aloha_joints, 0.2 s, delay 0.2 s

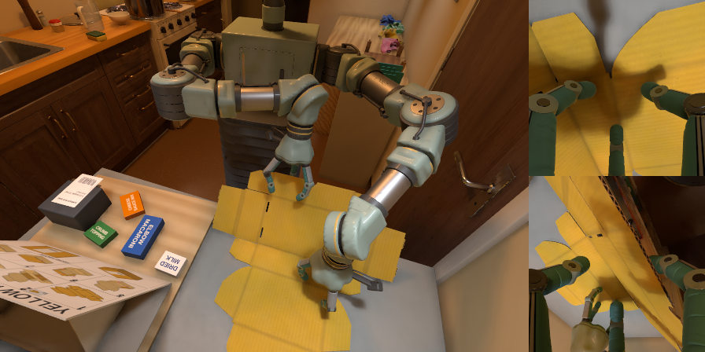R joints 96 -9 -88 99 122 -119 34, 408 136 155, 27 -3 -96, -38 91 -14, 69, tips 0 -42 146, 37 21 147, -36 21 147. L joints 100 31 -125 74 -94 76 28, 590 261 32, 0 0 -100, 97 24 0, 62, tips 0 39 146, 32 -17 148, -36 -21 148. Torso joints 298. Base. Camera 850 160 649, -68 -14 -72, -22 97 3
[1.748, 0.549, -2.180, 1.295, -1.635, 1.331, 0.496, 0.43, 0.000, 0.039, 0.146, 0.032, -0.017, 0.148, -0.036, -0.021, 0.148, 1.674, -0.149, -1.533, 1.729, 2.128, -2.083, 0.586, 0.48, 0.000, -0.042, 0.146, 0.037, 0.021, 0.147, -0.036, 0.021, 0.147, 0.298, 0.000, 0.000, 0.000]

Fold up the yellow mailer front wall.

[1.952, 0.702, -2.207, 1.668, -1.695, 1.383, 0.477, 0.43, 0.000, 0.039, 0.147, 0.033, -0.018, 0.146, -0.034, -0.020, 0.147, 1.633, -0.200, -1.630, 1.842, 2.029, -2.047, 0.740, 0.51, 0.000, -0.044, 0.146, 0.038, 0.022, 0.147, -0.038, 0.022, 0.147, 0.298, 0.000, 0.000, 0.000]
